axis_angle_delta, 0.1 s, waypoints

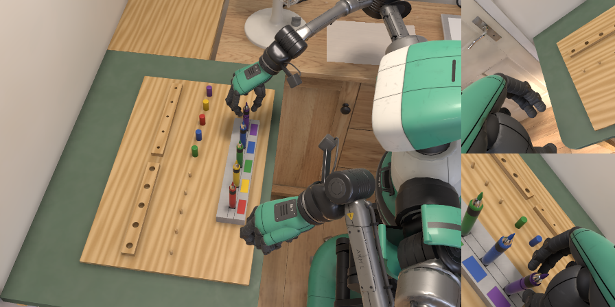R 486 -201 116, 1 0 -100, 93 37 1, 23, tips 15 27 125, 24 66 125, 6 66 126, -10 40 66, -21 39 59. L 381 248 280, 0 -1 -100, -99 -15 1, 42, tips 15 -18 124, 23 -75 125, 6 -75 125, -10 -40 66, -21 -39 59. Base. Camera 387 698 1121, 9 -59 -80, -99 -15 0

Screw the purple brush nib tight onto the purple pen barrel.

right position: 0.0 0.0 0.2; rotation: 0.00 0.01 1.00 1.5; gripper: 1.4; thumb: 0.0 0.5 0.0; index: 0.0 -0.4 0.0; middle: 0.0 -0.4 0.0; little: 0.0 0.0 0.0
left position: 0.0 0.0 -0.1; thumb: 0.0 0.1 0.0; index: 0.0 0.0 0.0; middle: 0.0 0.0 0.0; ring: 0.0 0.0 0.0; little: 0.0 0.0 0.0
base: 0.0 0.0 0.0
